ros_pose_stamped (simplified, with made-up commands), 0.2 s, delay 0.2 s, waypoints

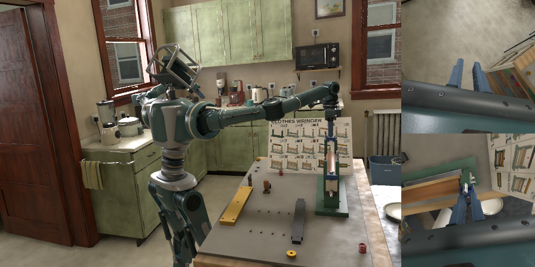R 479 -594 255, 0 0 -100, 86 51 0, 12. L 531 392 386, 63 -16 -76, -25 -97 0, 20. Base. Camera -861 -1367 655, 59 77 -23, 78 -62 -10
right_pose: {position: {x: 0.4786, y: -0.5945, z: 0.2549}, orientation: {x: -0.497, y: -0.868, z: 0.001, w: 0.001}}
right_gripper: {position: 0.0116}
left_pose: {position: {x: 0.5310, y: 0.3919, z: 0.3859}, orientation: {x: 0.931, y: -0.118, z: 0.342, w: 0.041}}
left_gripper: {position: 0.0199}
base: {forward: 0.0000, left: 0.0000, turn_left: 0.000}

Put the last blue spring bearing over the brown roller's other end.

right_pose: {position: {x: 0.4787, y: -0.5944, z: 0.2231}, orientation: {x: -0.497, y: -0.868, z: 0.000, w: -0.004}}
right_gripper: {position: 0.0093}
left_pose: {position: {x: 0.5307, y: 0.3923, z: 0.3860}, orientation: {x: 0.931, y: -0.118, z: 0.342, w: 0.041}}
base: {forward: 0.0003, left: 0.0001, turn_left: 0.001}
